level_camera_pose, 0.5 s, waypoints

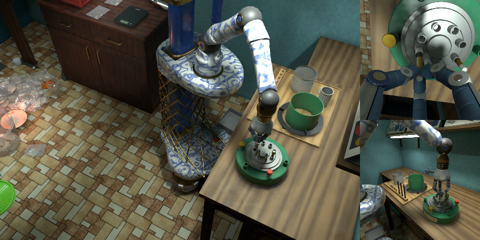R 330 1157 863, 1 100 0, 68 -1 -73, 3, tips 0 -10 146, 8 5 146, -9 4 146. Base. Camera 1340, 0 76 65, 100 0 0
R582789466501600500568499427003t500500500i500500500m500500500 B500500500

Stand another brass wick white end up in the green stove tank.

R582796466502600498568497427000t500511494i487491491m515492491
